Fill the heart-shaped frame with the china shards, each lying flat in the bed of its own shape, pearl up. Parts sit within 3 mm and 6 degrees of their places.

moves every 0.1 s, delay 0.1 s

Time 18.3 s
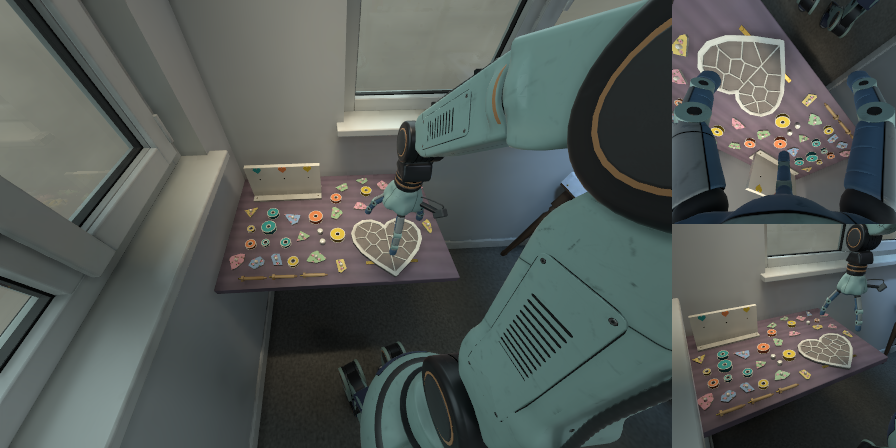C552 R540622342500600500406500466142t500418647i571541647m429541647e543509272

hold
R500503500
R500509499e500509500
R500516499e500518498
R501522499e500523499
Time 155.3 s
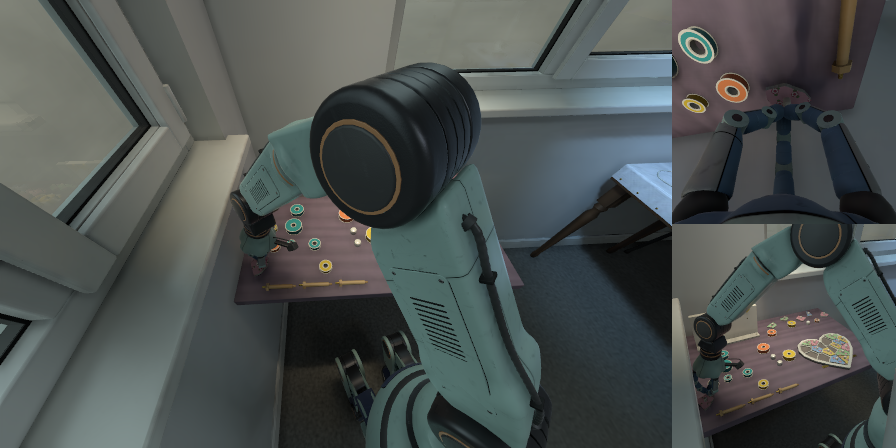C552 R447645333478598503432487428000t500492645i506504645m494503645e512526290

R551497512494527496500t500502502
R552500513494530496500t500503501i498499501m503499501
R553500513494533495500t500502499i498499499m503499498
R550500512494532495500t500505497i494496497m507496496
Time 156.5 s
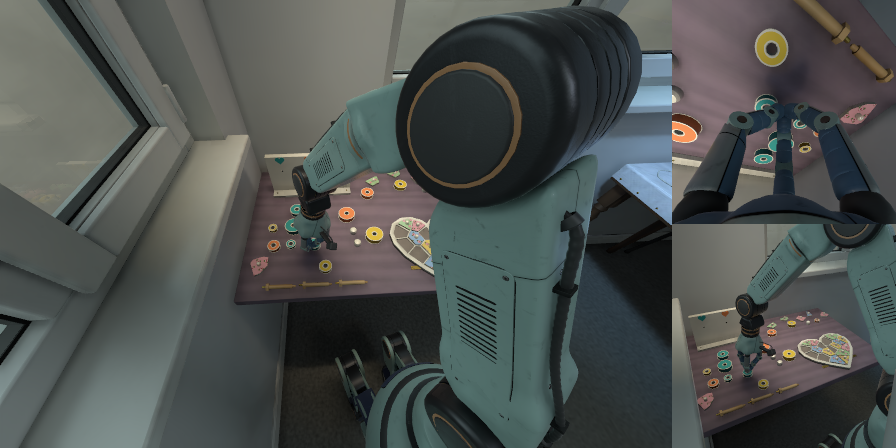C552 R483642341489599502401489493000t500493647i507504647m494504647e527519288

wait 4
R495495499500499500500t500504498i495497497m506497497
R487492497500497500500t500500498i498499498m502499498
R472494493502487502500t500494499i504502499m495503499
R458498490504476503500t500491500i507504500m492505500
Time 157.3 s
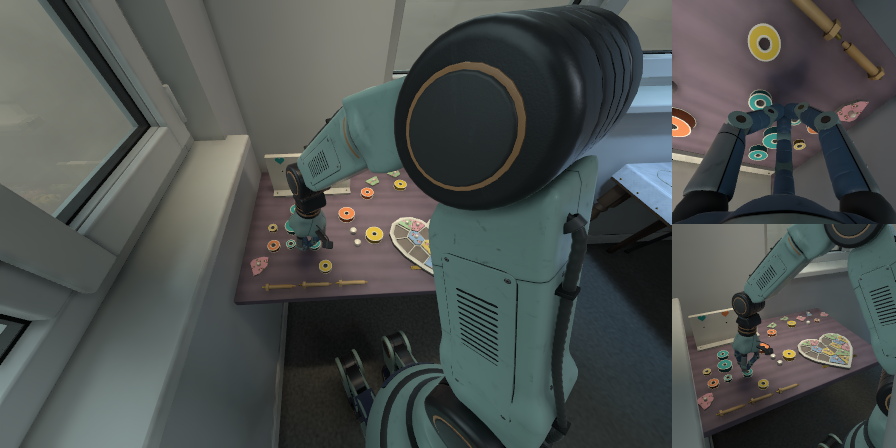C552 R478639340488599501401489489000t500492647i507504647m493504647e526519287

R451499489506467504500t500492500i507504500m492505500
R449500488507462505500
R451501488508464505500m498501500
R454501489507469505500
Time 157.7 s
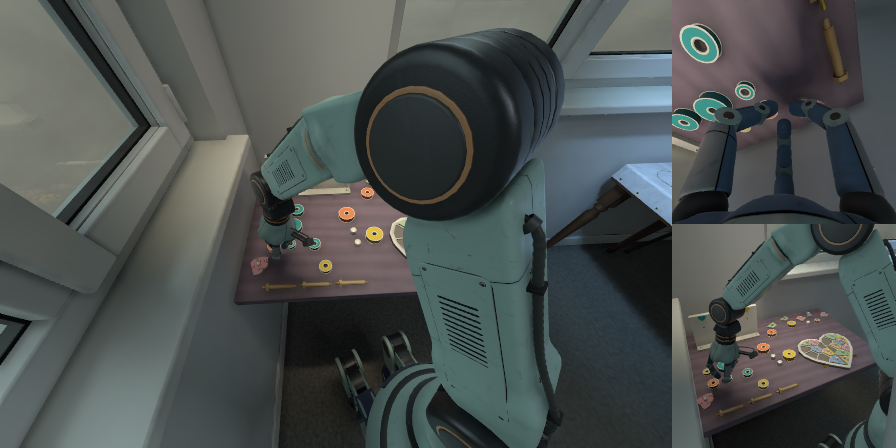C552 R457639335482598503420487442017t500483646i514508646m486509647e519522288

R462503491505479504500
R473505494503489502500
R486505497
R496505499
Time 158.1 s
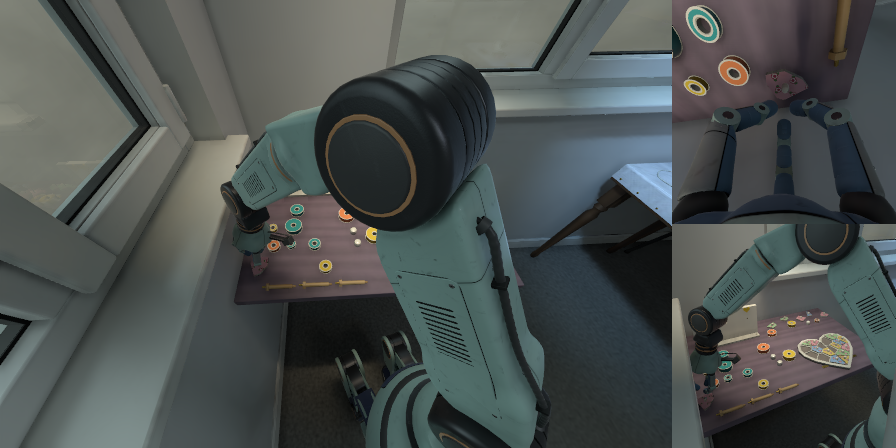C552 R442641332477597504439489422017t500483646i514508646m485509647e512525288

hold
R501502500
hold
hold
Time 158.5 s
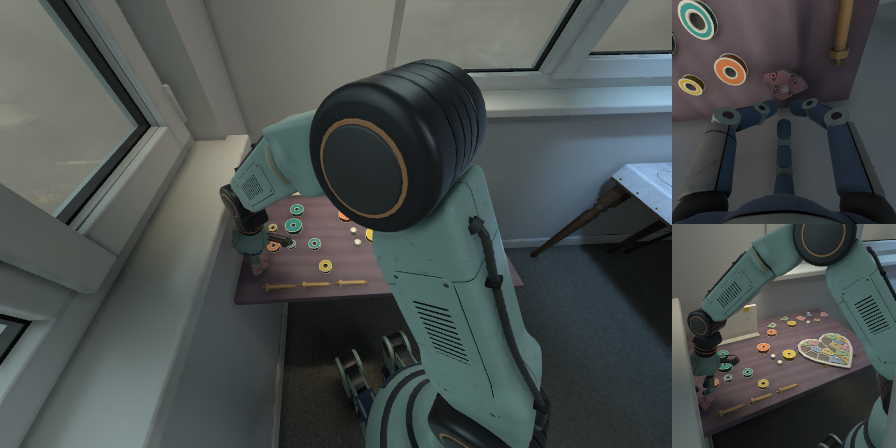C552 R442642332477597504439488422017t500483646i514508646m486509647e511526289

R500500500
hold
R500501500
R501508500
R502516499
R501522499
R501522500
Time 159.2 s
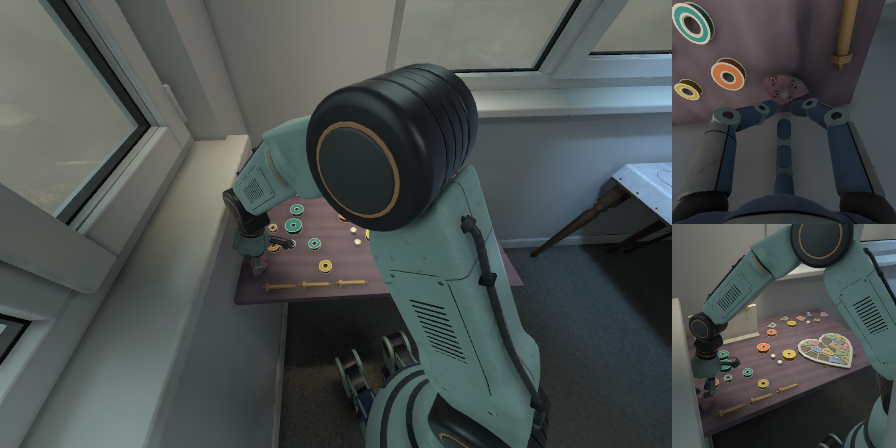C552 R443645332477597504439488422017t500483646i514508646m486509647e510527290

R501518500
R500512500
R500507500
hold
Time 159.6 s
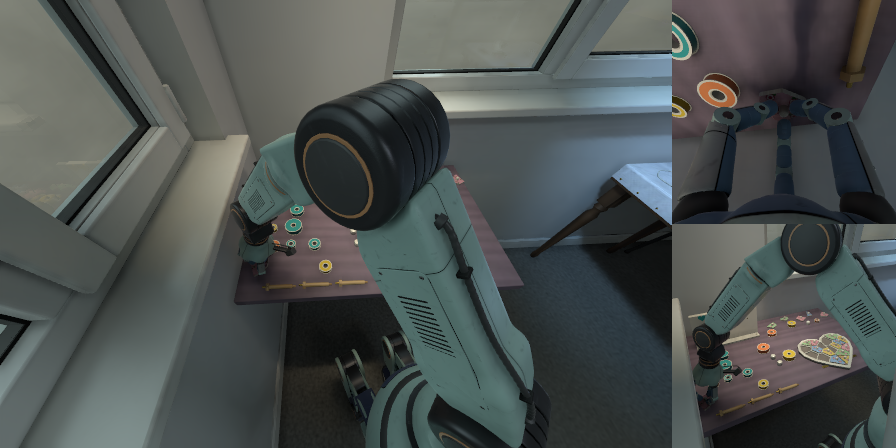C552 R443653332477597504439488422017t500483646i514508646m486509647e507531293

Rt500499501
Ri501500501
hold
Rt500498502i502500501
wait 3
Rt500497501i502500501
Rt500496502
Ri503500501
hold
Rt500495502
Ri503501501
hold
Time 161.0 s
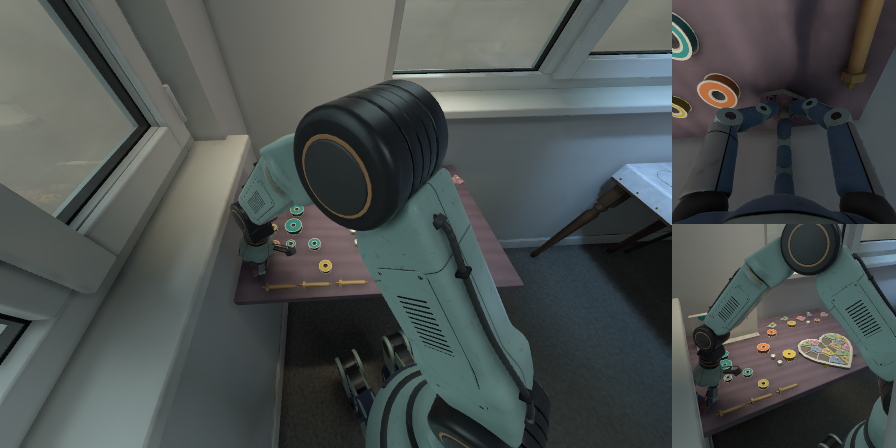C552 R443653332477597504439489422017t500484646i514508646m486509647e507530293

hold
Rt500495501
Rt500494501
hold
Rt500495502
Ri503502502
hold
hold
hold
Ri503503502
hold
Rt500496503
hold
hold
hold
Ri503502501
hold
hold
Rt500495501
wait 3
Ri502501501
hold
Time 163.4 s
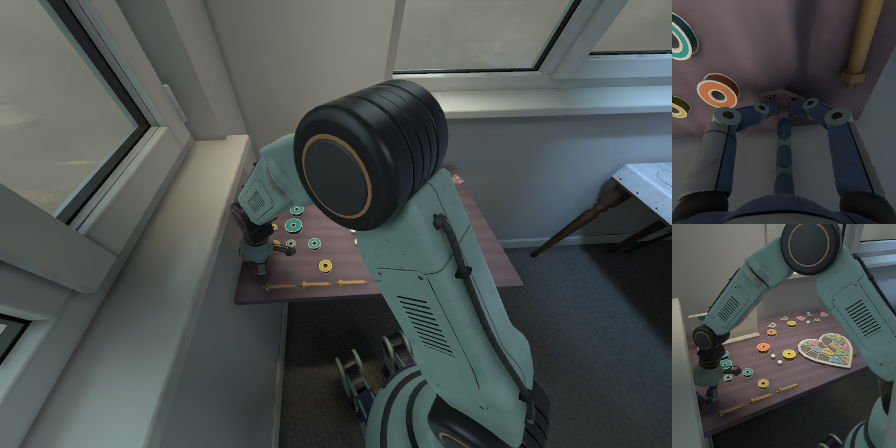C552 R443653332477597504439489422018t500483646i515509647m486509647e507530293

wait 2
Rt500503501i497498501m505497500
Rt500504500i496497500
Rt500505500i495497500m505497500
Rt500505500i495497500m501499500
Rt500504500i496497500m500500499
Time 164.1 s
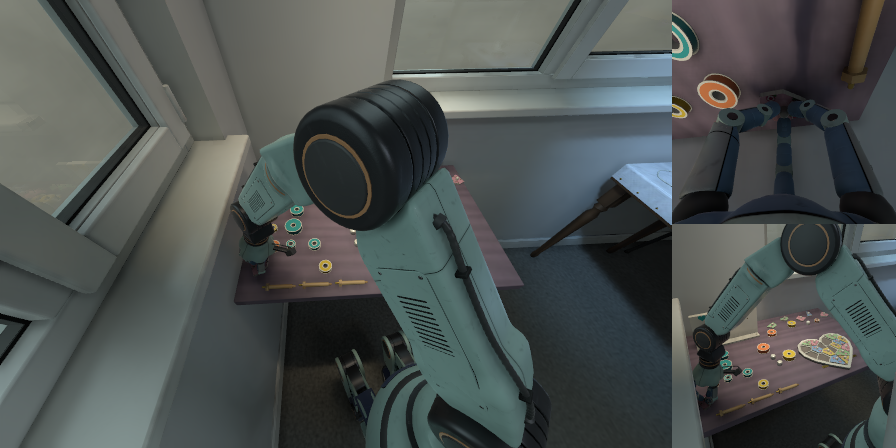C552 R443653332477597504439489422009t500488646i510506647m488507648e507531293

Rt500500499i499499499m503498498
Rt500503498i496497497m509495496
Rt500506497i492495495m513493494
R500499500t500507497i491494495m513493494
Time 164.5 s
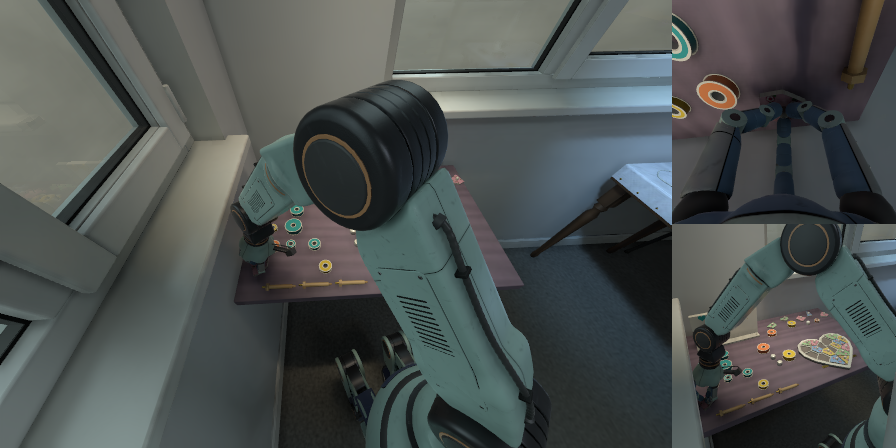C552 R443653332477597504439488422007t500489646i509506646m489507647e507531293

R501490500
R505480501499502500500t500506497i492496495m510494494
R517473504498509499500t500504498i494498497m507496496
R530473507496517498500t500503499i495498498m505497497
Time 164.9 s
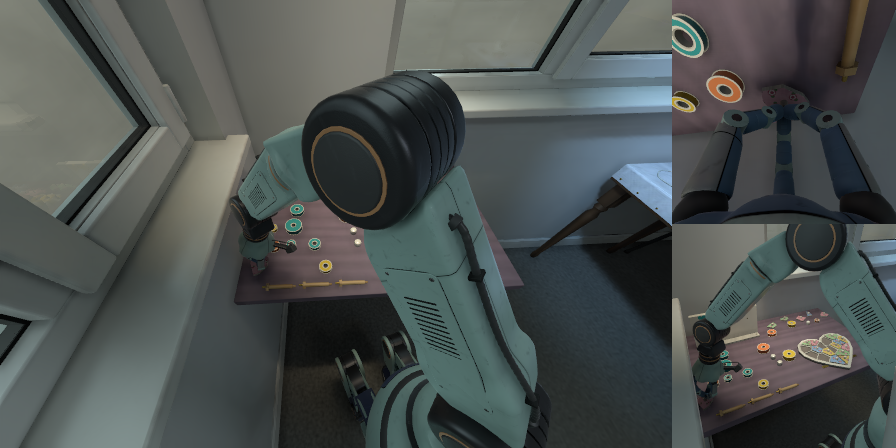C552 R445647332477597504436488424000t500492645i506503645m494503645e509528291

R542483510494523497500t500497502i502502502m498501502
R549494512494526497500t500502502i499500502m502499502
R552500513494529496500i498499501
R552500513494531495500t500505500i496498500m504498500
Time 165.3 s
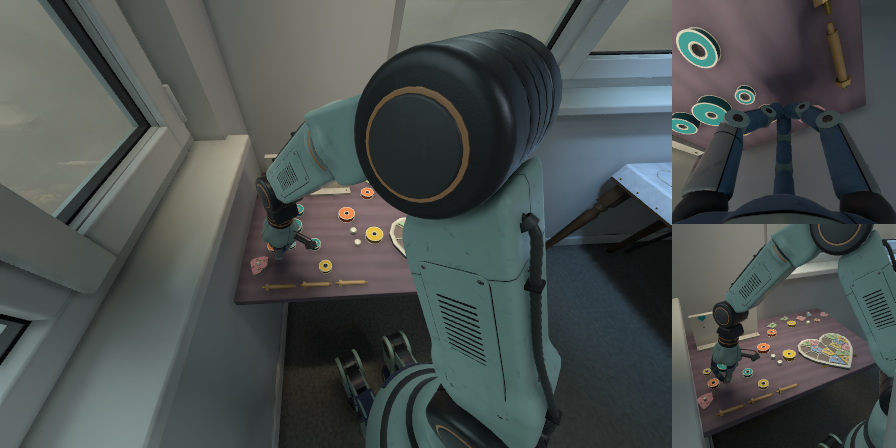C552 R464641336482598503414485452001t500491647i508504647m493504647e519522288

R552500513494532495500t500504498i496498498m505497497
R544501511495528496500t500505498i493496497m507496496
R524501506498516497500t500505497
R505500501
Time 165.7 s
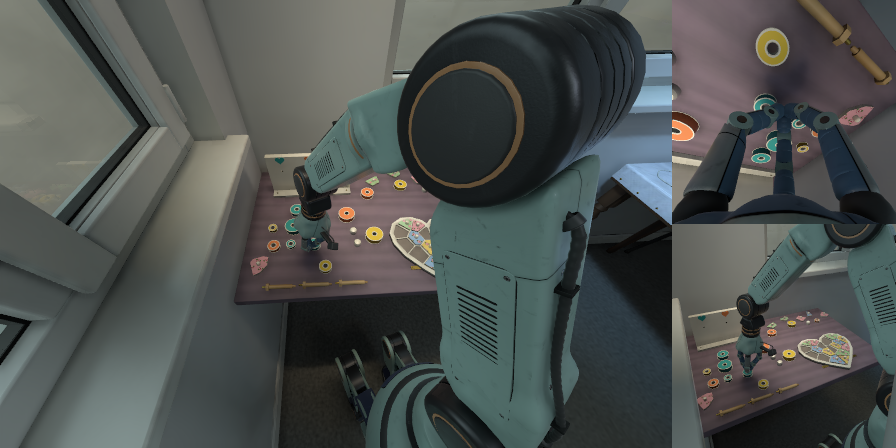C552 R484642341488599502401488493000t500493647i507504647m494504648e527519288

hold
hold
R500500500t500505498
hold
R500500500
Rm507496496
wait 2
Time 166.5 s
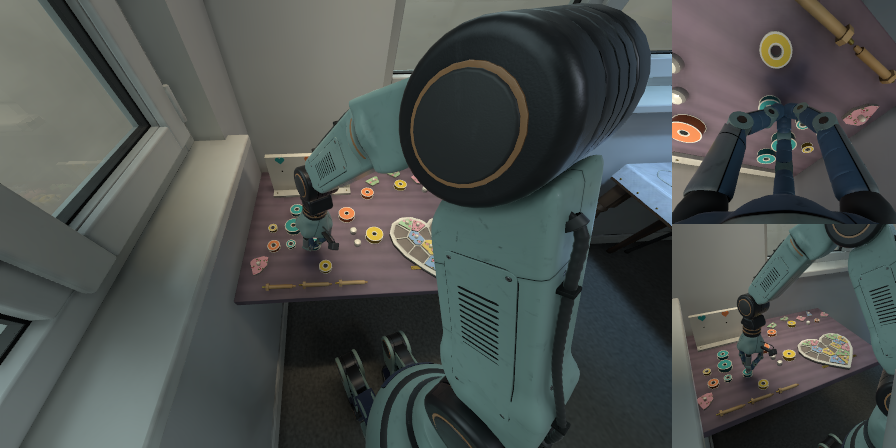C552 R484642341489599502401489494000t500493647i506504648m494504648e527519288

R494495499t500503498i496497497m505497497
R486492497500498501500t500498499i501500498m500500498
R471494493502492503500t500492499i507504499m493503499
R457498490503487505500t500491499i508505499m492505499
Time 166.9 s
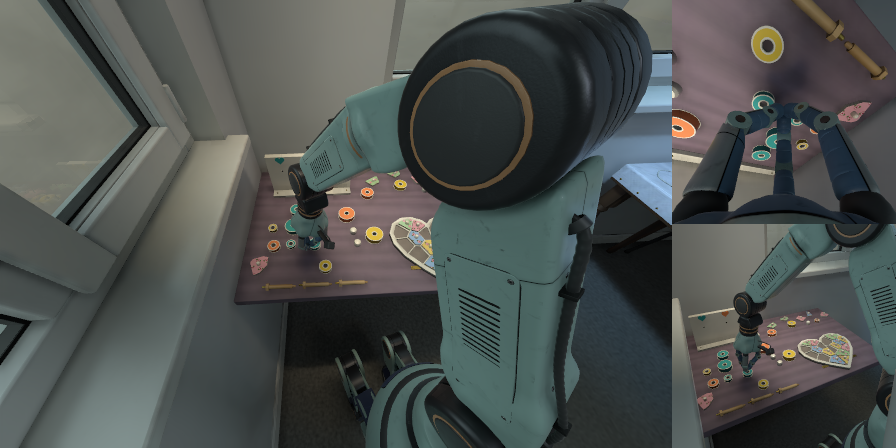C552 R480639340488599502401488491001t500491647i507504647m493504647e527519287

R449500489504482506500t500493500
R447500488505479507500
R449500488505480507500
R452500489505483506500
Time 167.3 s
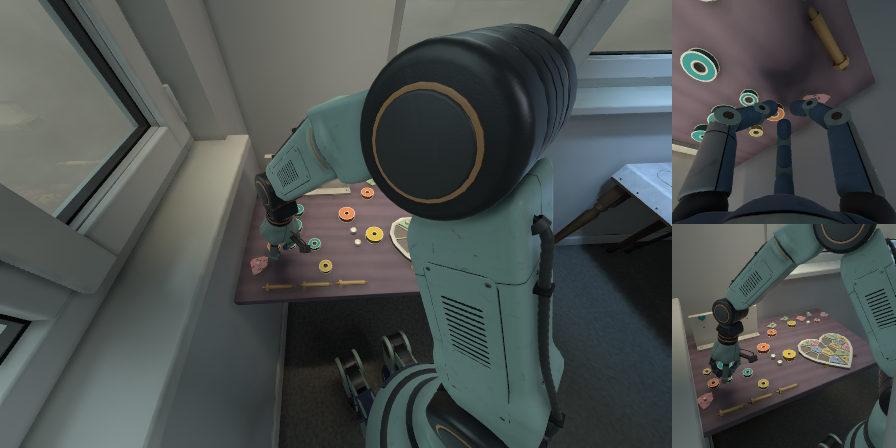C552 R458639335479598504408482464017t500483646i514508646m486508646e520521287

R461502492503489505500
R472504494502494503500
R485505497
R495505499500499501500
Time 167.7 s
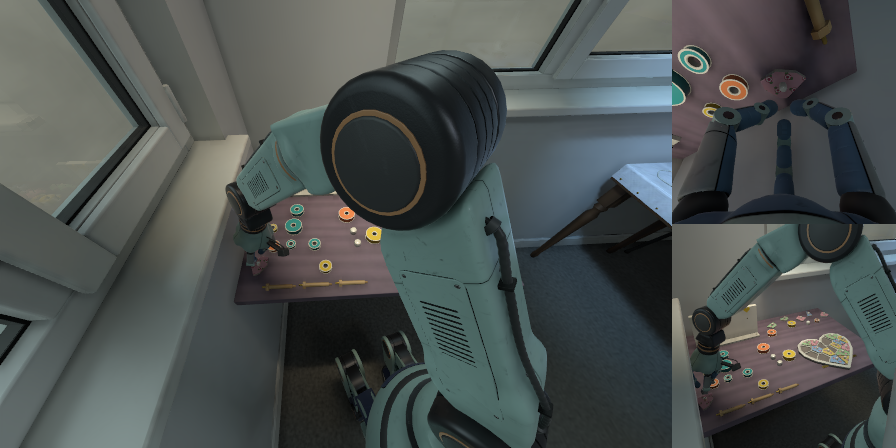C552 R442640332473596505416479450018t500483647i515508646m485509646e513524288

hold
R501501500
hold
hold
hold
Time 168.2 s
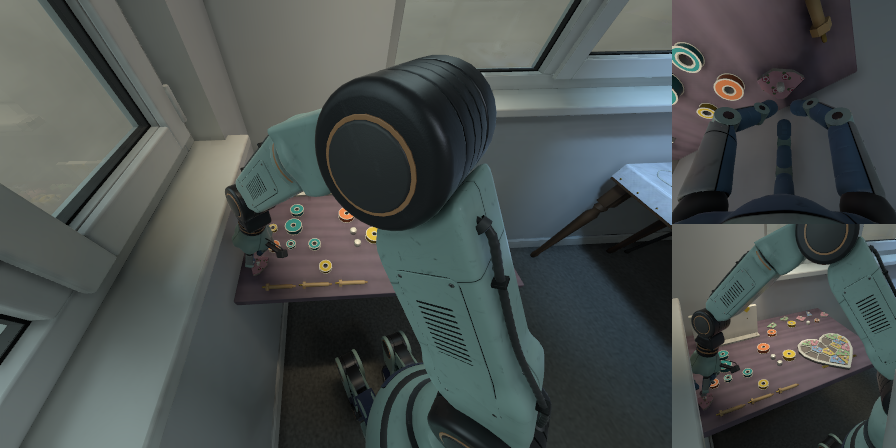C552 R442642332473596505416479450018t500483647i515508646m485509646e512525289

R501509500
R502518499
R502522499501500500500
R501523500
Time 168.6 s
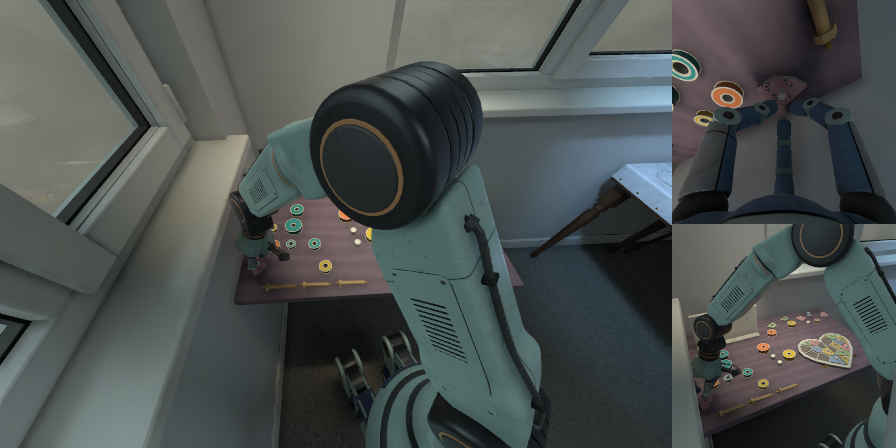C552 R443647332473596505416479450018t500483647i515508646m485509646e511527290

R500519500
R500513500
R500506500
hold
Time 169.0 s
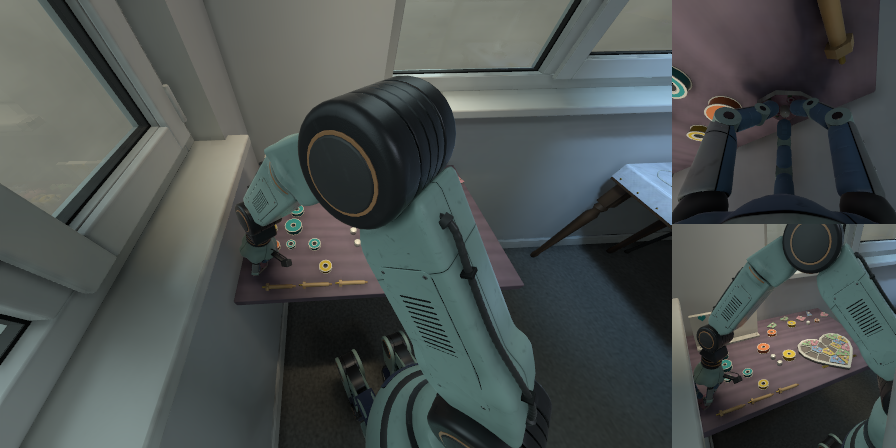C552 R443653332473596506416479450016t500485645i515508646m485509646e508530292

hold
Rt500497502
Rt500496502
Rt500495502
Rt500495503
Rt500494503
hold
Rt500493503
R500503499
Rt500492504
Rt500497503i498499500m502498500
Rt500502501i496498500m504498500
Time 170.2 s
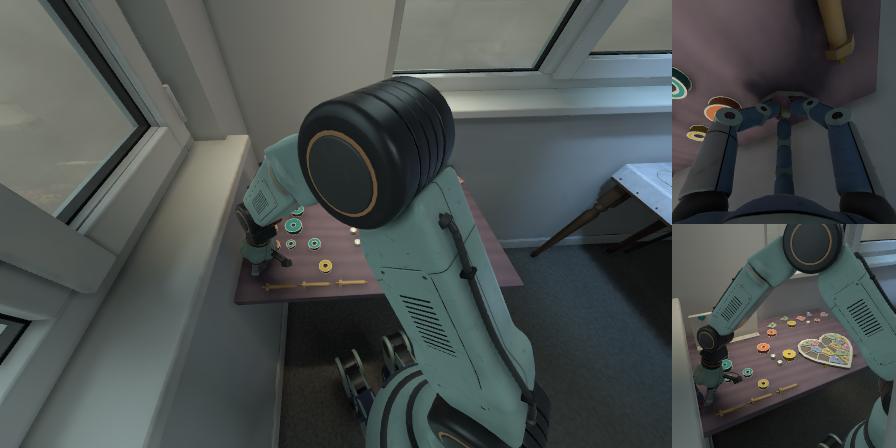C552 R443653332473596506416479450016t500486646i515508646m486508646e508530292

Rt500503501m504498500
Rt500504500i496498500m504498500
Rt500503501i496498500m499500500
Rt500503501i501500500m499500500
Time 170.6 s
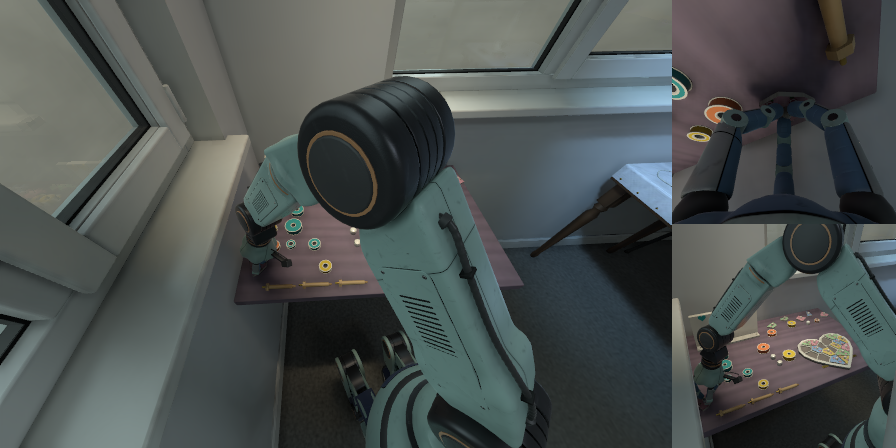C552 R443653332473596506416479450008t500491646i511506647m488507647e508530292

Rt500503501i501501500
Rt500499500i498499499m503499499
Rt500501499i493496497m508496497
Rt500502498i491495496m509495496
Rm508496496
R506499500t500503498m508497496
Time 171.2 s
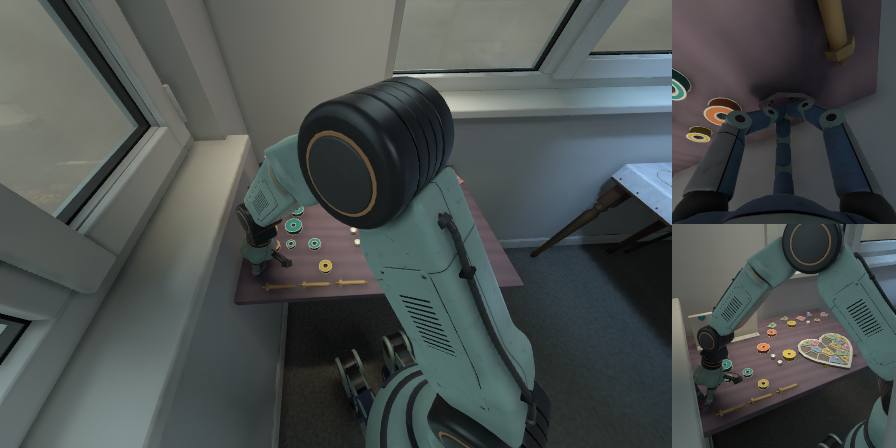C552 R443653332473596506416479450005t500493645i510505646m488506647e508530293

R513497500i493497497
R521496502
R527498503i494497497
R524501503
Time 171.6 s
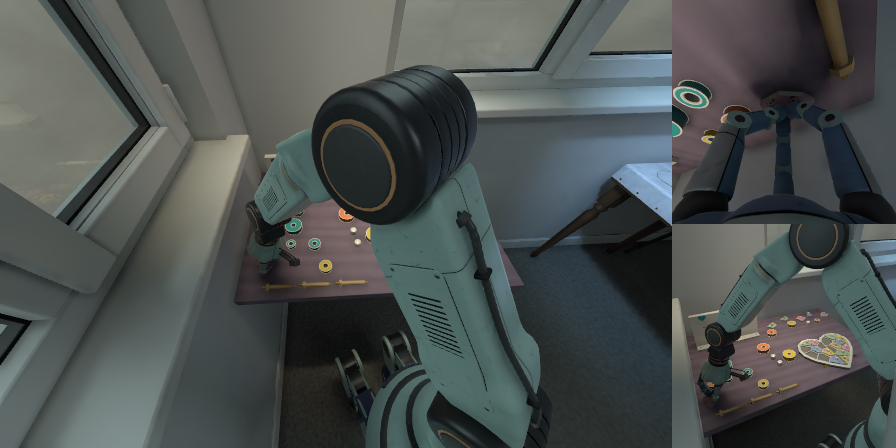C552 R450652333473596506416479450001t500495645i509505646m490505646e511528292

R518503502m505498497
R510503501
R504502500
R501502500
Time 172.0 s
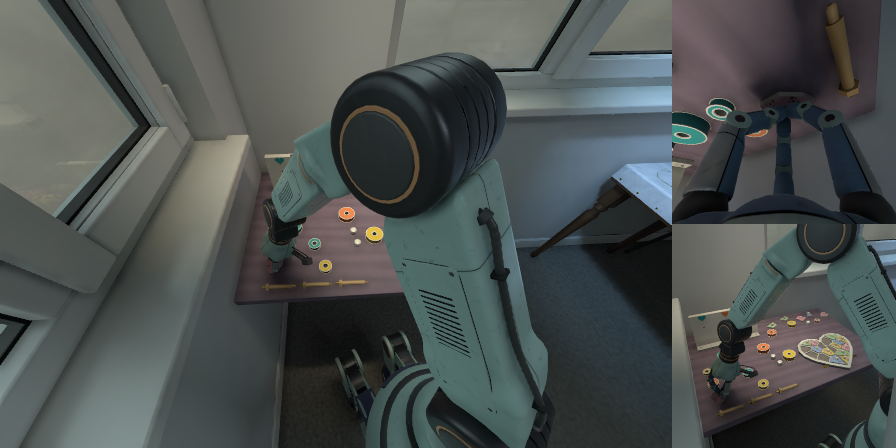C552 R456652333472596506416479450002t500495644i509505646m489506646e515526292

Rt500501500i496498498m504498498
Rt500499501i498499499m503498499
hold
Rm503498499
Rt500502499i495497498m505497498
Rt500500499i497498498m504498498
Rt500494501i502501500m500500499
Rt500490502i505503501m497502501
Rt500490502i506504501m496503501
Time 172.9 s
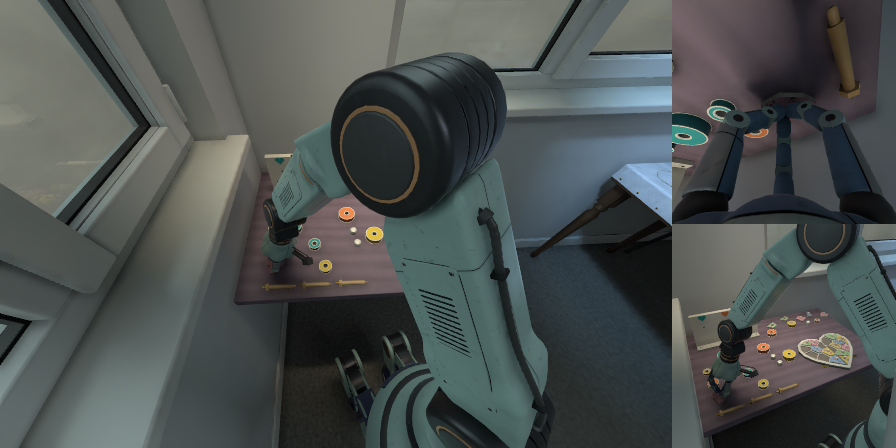C552 R456653333473596506416479450008t500489646i510506646m488506646e515526292

Ri505503501
Rt500495501m497502501
R500500500i501500500m499501500
Rt500495501
R500499500
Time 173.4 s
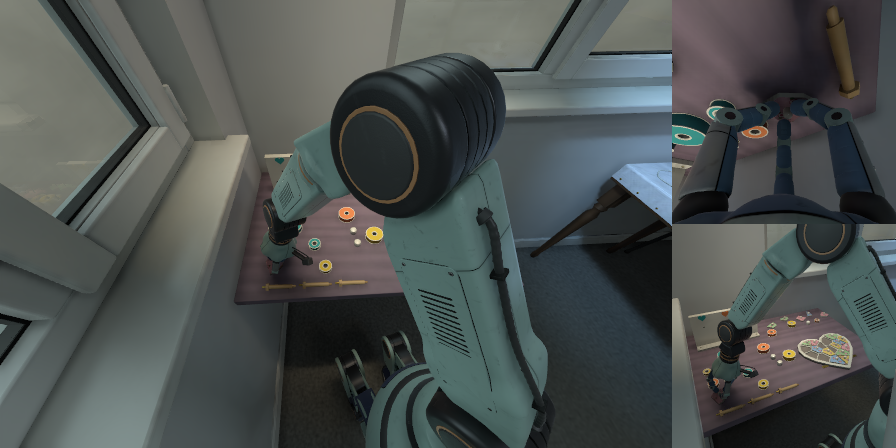C552 R456653333473596506416479450017t500485646i515509647m485509647e515526292

R500498500
R500492500500499499500
R500484500501496498500t500501500
R499482500503483495500t500502500
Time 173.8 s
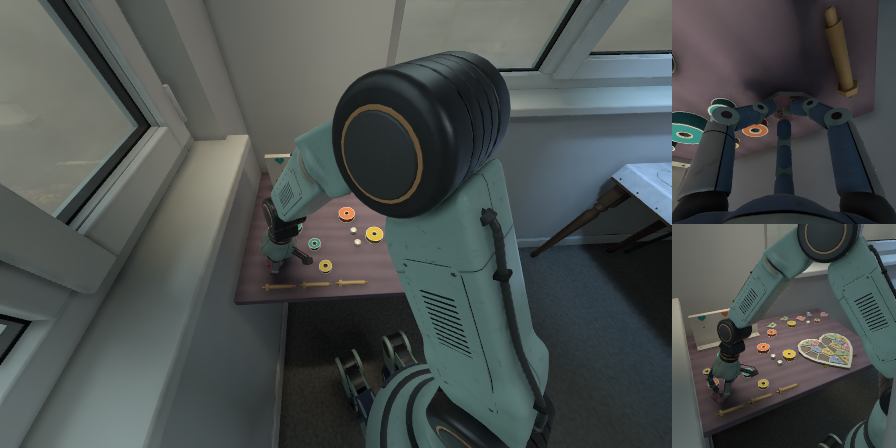C552 R456651333473596505416480449019t500481647i515508647m485509647e516525291

R499485500505469491500
R498489501506462489500
R498491501505460489500
R498491500504459489500
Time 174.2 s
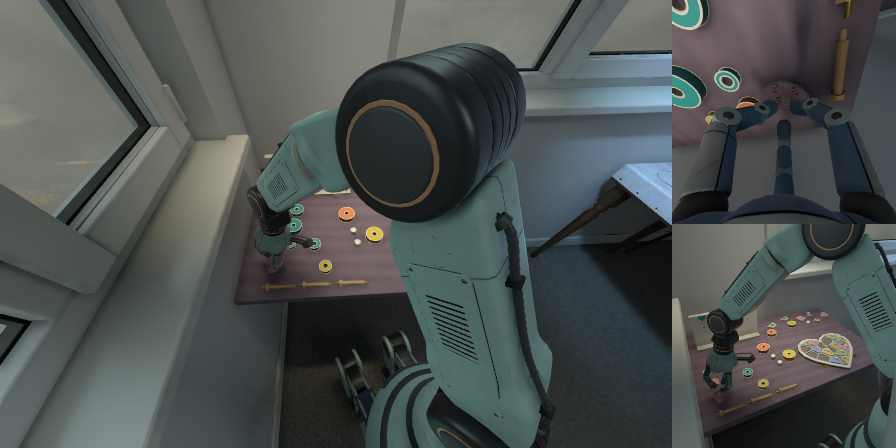C552 R456645333483598503441492420018t500483647i515508647m485509647e516524289

R499491500502460489500
R498494500501467491500
R497498501500476494500
R498502501500486497500
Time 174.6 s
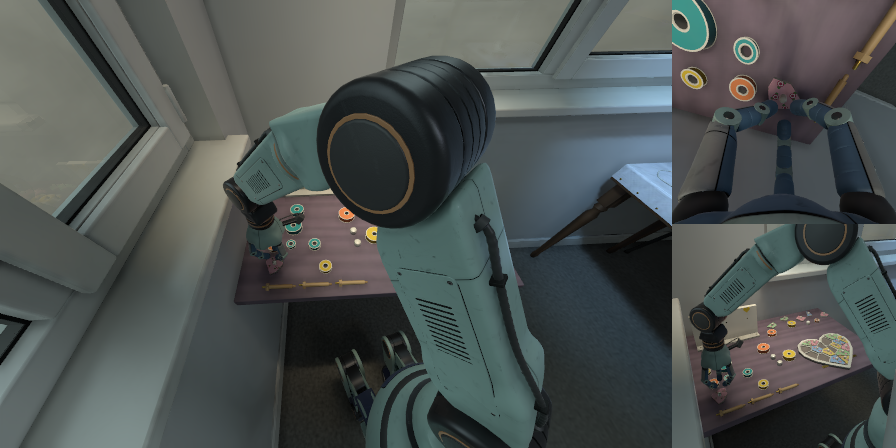C552 R456641333498600500498500400018t500483647i515508647m485509647e511526290

R499504501500495499500
R500503500
R500502500
hold
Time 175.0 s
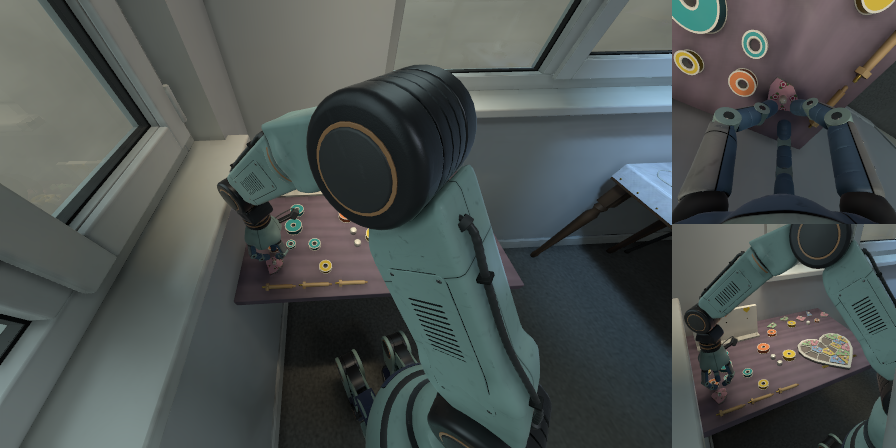C552 R455642333500600500506500400018t500483647i515508647m485509647e510527290

hold
R498508499
R496516499
R497522499
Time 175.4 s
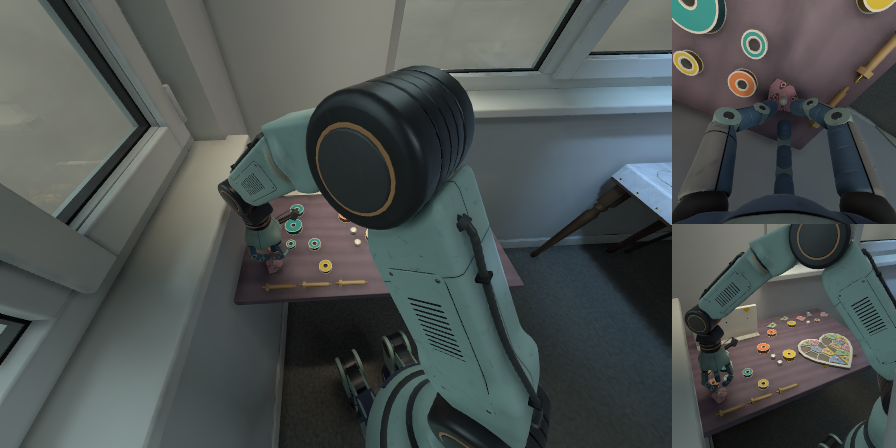C552 R455645333500600500506500400018t500483647i515508647m485509647e508529292

R498522499
R499518499
R500512500
R500506500
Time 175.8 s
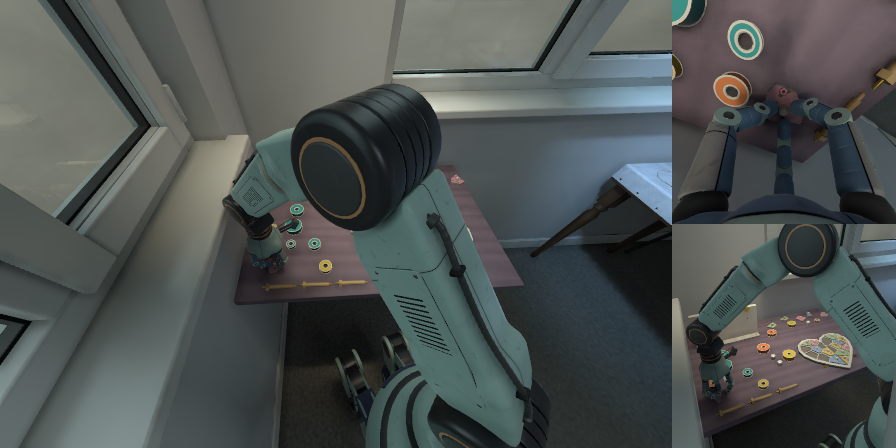C552 R454652333500600500506500400018t500483647i515508647m485509647e506532293

R500502500
Rm500499500
hold
Rt500505500i496498500m504497500
hold
Rt500505500i496498500m504498500
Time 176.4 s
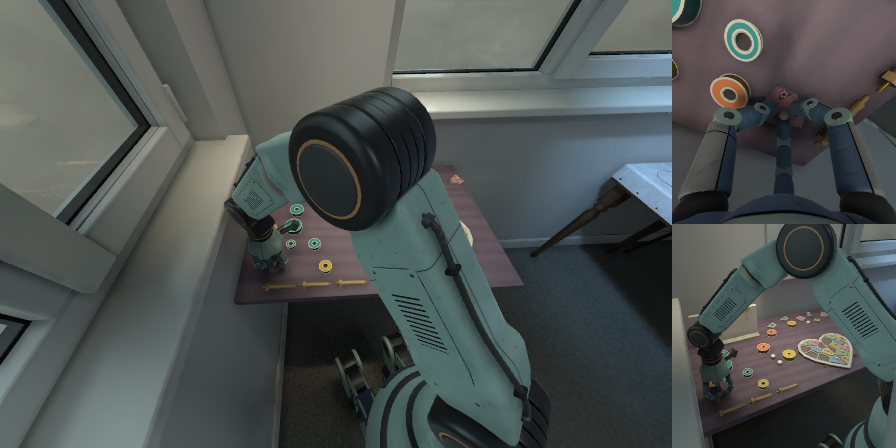C552 R454654333500600500506500400016t500484647i514508646m486508646e506532294

Rt500505500i496498500m500501500
Rt500499500i496498500m499501500
Rt500501499i499500499m501499499
Rt500504498i496497497m507496497
Rt500508497i493496496m511494495
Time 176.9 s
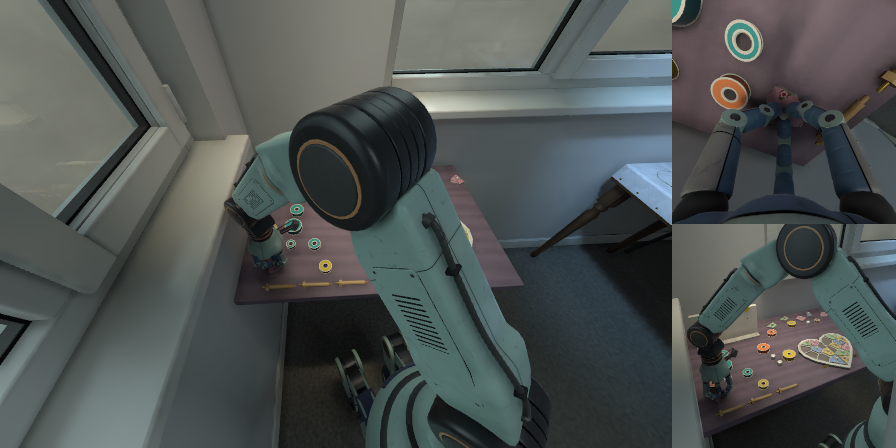C552 R454654333500600500506500400009t500488646i510506646m487507646e506532294

R500500500t500508496i492495495
R501491500i491495495m510494495
R503481501500502500500
R514473504500509500500
